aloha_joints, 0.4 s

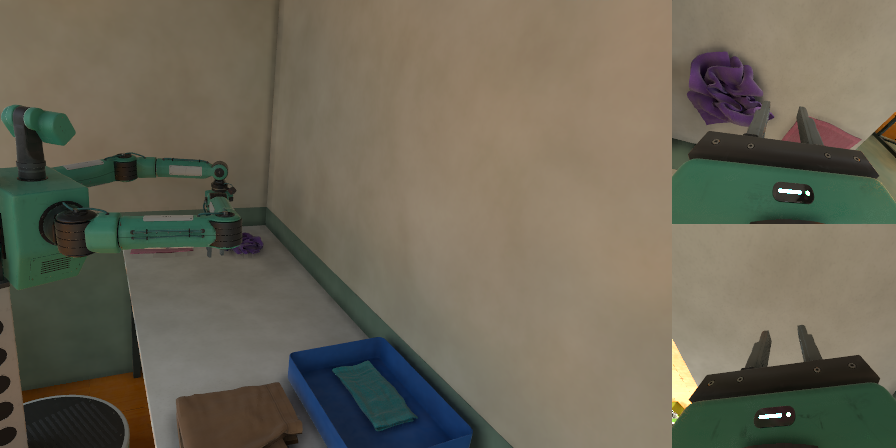R joints 93 38 -95 98 -88 83 -17, 610 -163 132, 1 4 -100, 98 -22 0, 40. L joints 95 5 -95 44 97 -90 -63, 776 43 187, 1 -1 -100, -98 21 -1, 40. Torso joints 596. Base. Camera -457 -1585 889, 74 59 -32, 65 -76 11
[1.664, 0.080, -1.652, 0.763, 1.686, -1.575, -1.099, 0.36, 1.616, 0.659, -1.665, 1.704, -1.539, 1.457, -0.305, 0.36, 0.596, 0.000, 0.000, 0.000]

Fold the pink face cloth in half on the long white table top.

[1.682, 0.096, -1.687, 0.719, 1.724, -1.584, -1.209, 0.36, 1.627, 0.464, -1.686, 1.667, -1.527, 1.472, -0.091, 0.36, 0.594, 0.000, 0.000, 0.000]
